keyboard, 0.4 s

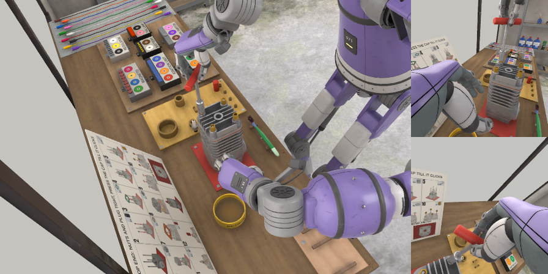R -87 549 593, -3 100 1, -93 -3 38, 12, tips 15 33 124, 24 60 125, 6 60 125, -10 43 56. L 14 677 406, 15 78 60, 91 13 -40, 49, tips 15 -15 124, 24 -78 126, 6 -79 125, -10 -41 66. Base. Camera 891, -9 80 59, 99 11 0

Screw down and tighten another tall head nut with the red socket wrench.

R> r3 s1 i2 j5 thumb -2 -17 6 index 1 10 3 middle 1 9 4 L> x1
